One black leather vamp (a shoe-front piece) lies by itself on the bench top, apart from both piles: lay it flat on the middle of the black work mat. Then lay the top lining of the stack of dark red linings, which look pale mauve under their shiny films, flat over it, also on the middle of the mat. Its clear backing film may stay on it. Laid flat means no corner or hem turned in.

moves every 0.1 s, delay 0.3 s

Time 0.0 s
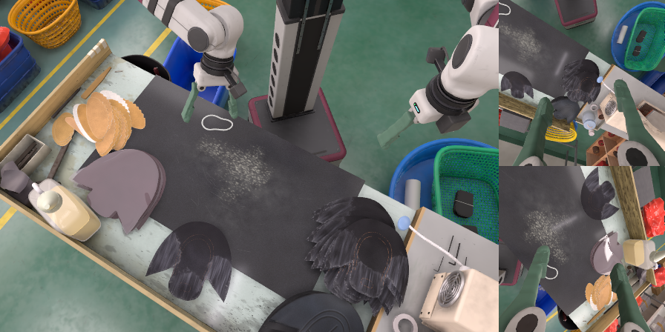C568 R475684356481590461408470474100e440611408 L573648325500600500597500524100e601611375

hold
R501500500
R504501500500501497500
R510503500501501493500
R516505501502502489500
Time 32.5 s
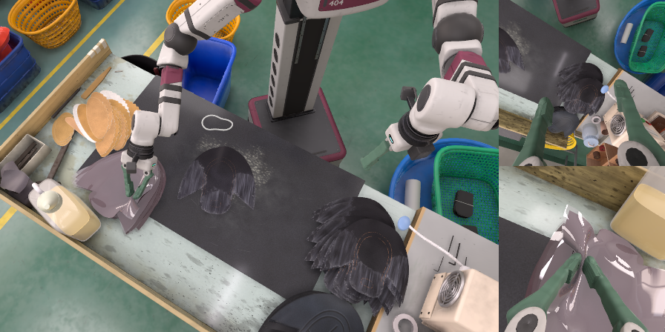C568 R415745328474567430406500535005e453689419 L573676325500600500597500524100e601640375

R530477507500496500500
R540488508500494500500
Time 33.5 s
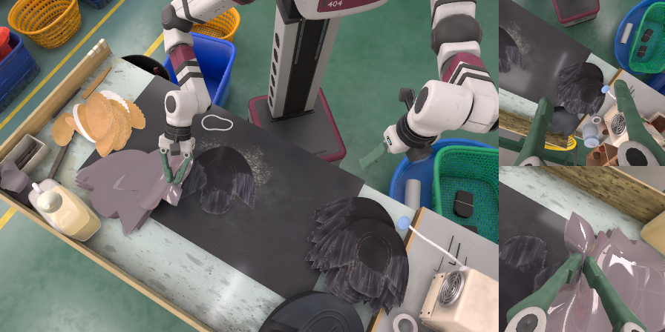C568 R449734335485567428402500521004e452687435 L573676325500600500597500524100e601639375

R516500502500497499500
R505500500500498499500
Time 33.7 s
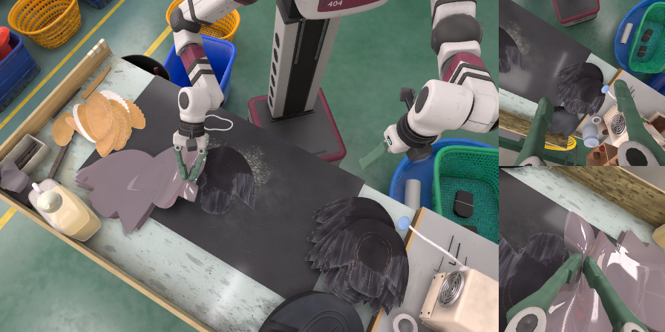C568 R458733337489567426401500515004e457692438 L573676325500600500597500524100e601639375

hold
hold
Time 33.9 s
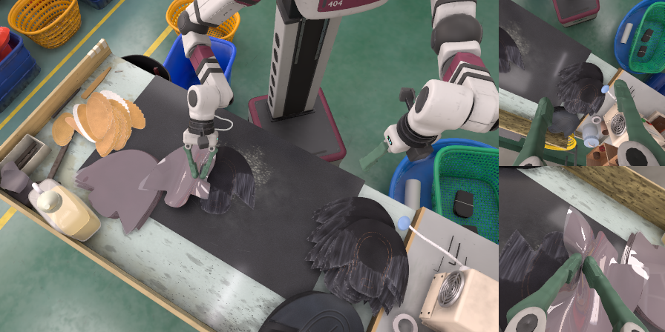C568 R465734338491567426401500512004e461696439 L573676325500600500597500524100e601639375

hold
hold
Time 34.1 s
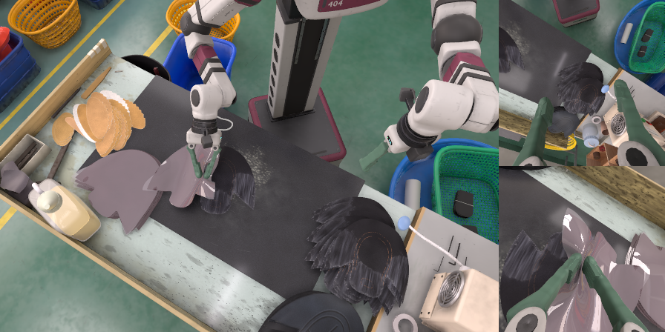C568 R466733338493567426401500510004e461697439 L573676325500600500597500524100e601639375

R501501501
hold
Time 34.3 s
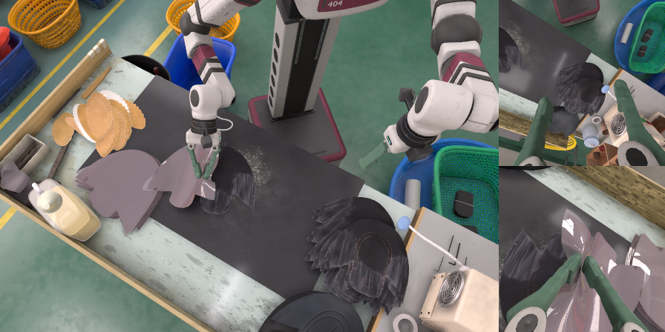C568 R466734338493567426400501510004e461697439 L573676325500600500597500524100e601639375

hold
hold
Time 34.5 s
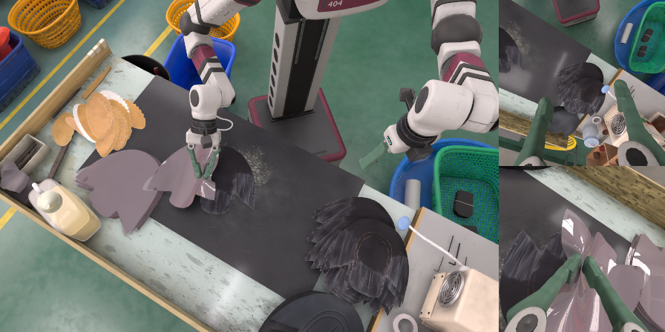C568 R466734338493567426400501510004e461696439 L573676325500600500597500524100e601639375

R512500500
R524500500
R531500499
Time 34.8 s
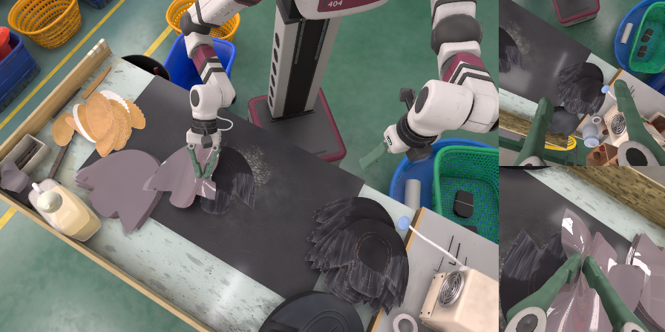C568 R466734338493567426400501510004e461697439 L573676325500600500597500524100e601640375

R533500499
R531500499
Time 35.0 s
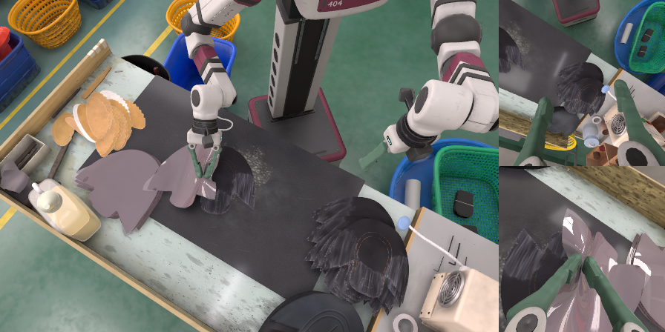C568 R468734338493567426401501510004e464699439 L573676325500600500597500524100e601640375

R525501499500500500540
R514501500501500500540
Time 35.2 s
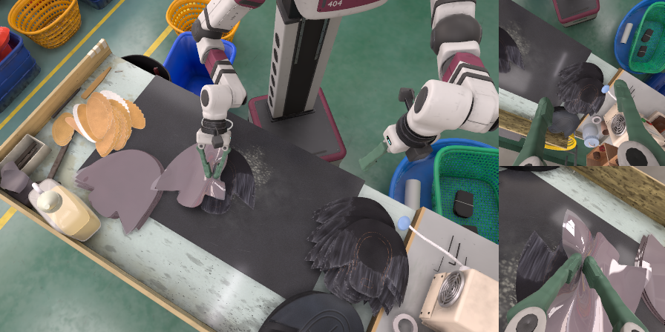C568 R475734338493567426401501510004e471704439 L573676325500600500597500524100e601639375

R504500500501500500540
R500500500500500500540
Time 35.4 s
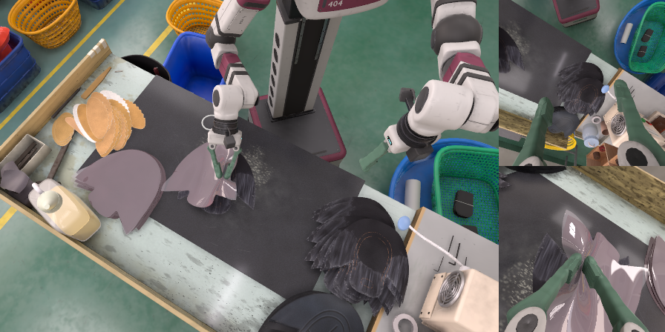C568 R482734337493567426401500510004e480709438 L573676325500600500597500524100e601639375

R499500500500500500540
R500500501500500500540
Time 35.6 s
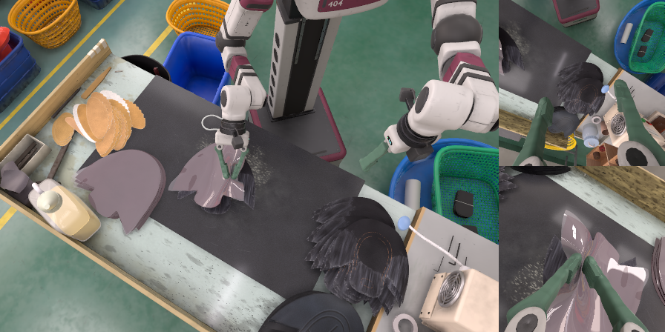C568 R485734337492567426401500510004e486711437 L573676325500600500597500524100e601639375

R500500500500500499540
R500500500500500499540
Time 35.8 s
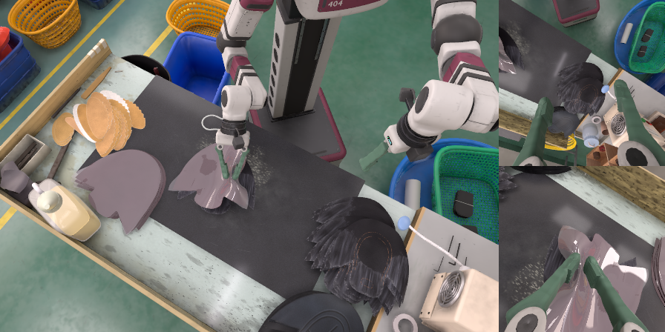C568 R485734337492567426401500510011e486712437 L573676325500600500597500524100e601639375

R500500500500500500540
R500500500500500500534
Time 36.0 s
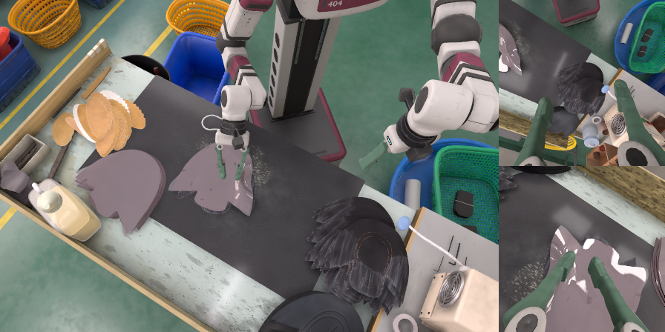C568 R485734337492567426401500510028e486712437 L573676325500600500597500524100e601640375

hold
hold
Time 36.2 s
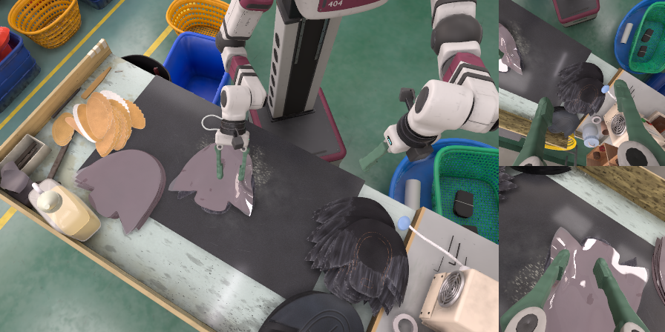C568 R485734337493567426401501510046e485711437 L573676325500600500597500524100e601640375

hold
hold
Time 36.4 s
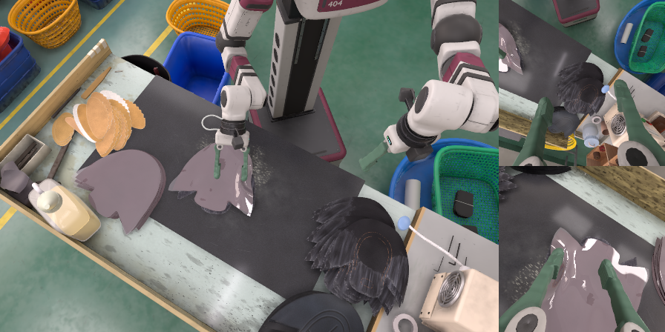C568 R485734337493567426401501510064e486711437 L573676325500600500597500524100e601640375

hold
hold
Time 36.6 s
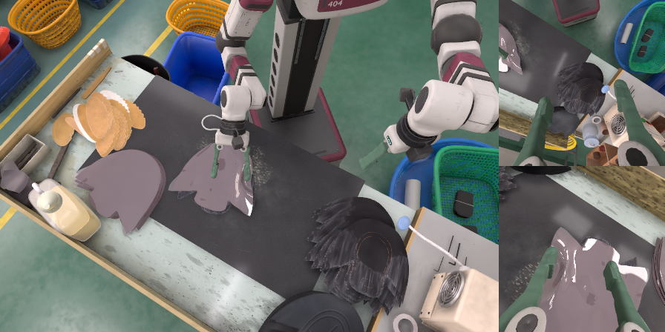C568 R485734337493567426401501510080e485711437 L573676325500600500597500524100e601640375

R499486501500500501520
R498470501499501501500
R494458500498503500500
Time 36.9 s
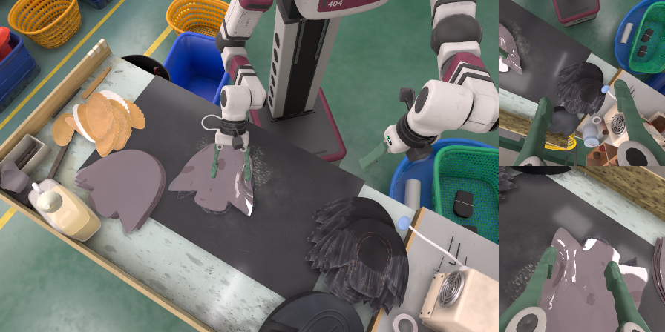C568 R485734337493567426401501510080e485711437 L573676325500600500597500524100e601640375

R489453500498505500500
R488459501498505500500
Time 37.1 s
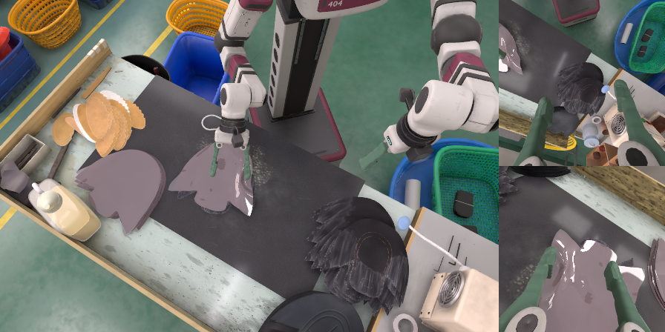C568 R485730337492567426401500510080e484711437 L573676325500600500597500524100e601640375

R491470501499505500500
R495484500
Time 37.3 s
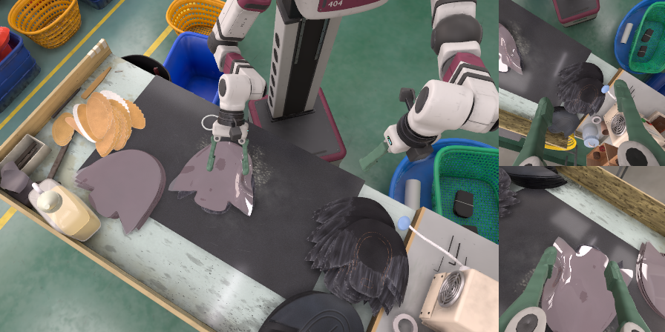C568 R483720338490566425401500513083e480709434 L573676325500600500597500524100e601640375

hold
hold
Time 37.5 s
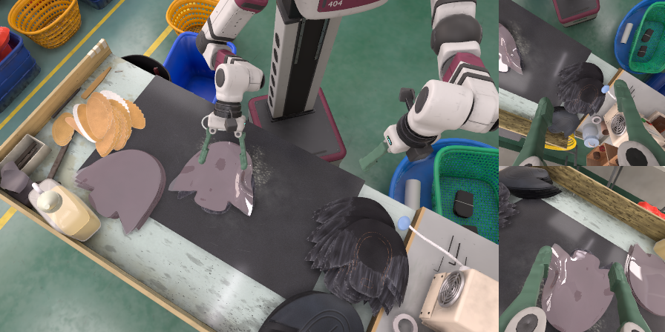C568 R481712338487565425401501517098e472706431 L573676325500600500597500524100e601640375

R500500500499500500500
hold
